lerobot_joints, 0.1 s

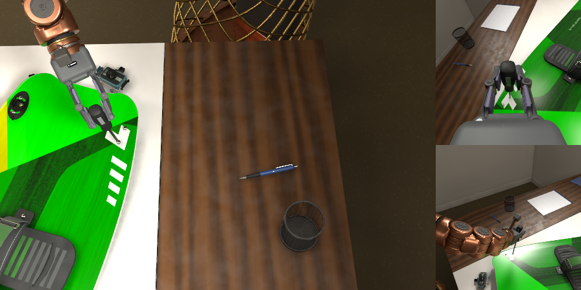R joints -45 22 28 9 40 22 88, 758 315 224, 25 81 -54, 93 -35 -10, 26. Torso joints 617. Camera 954 839 1082, -32 -33 -89, -70 72 -1
{"j1.pos": -44.9, "j2.pos": 21.6, "j3.pos": 27.8, "j4.pos": 8.7, "j5.pos": 40.3, "j6.pos": 22.2, "j7.pos": 88.4, "grip.pos": 27, "t1.pos": 617.1}

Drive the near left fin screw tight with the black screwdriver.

{"j1.pos": -44.9, "j2.pos": 21.7, "j3.pos": 27.8, "j4.pos": 8.7, "j5.pos": 40.3, "j6.pos": 22.2, "j7.pos": 88.3, "grip.pos": 1, "t1.pos": 617.2}
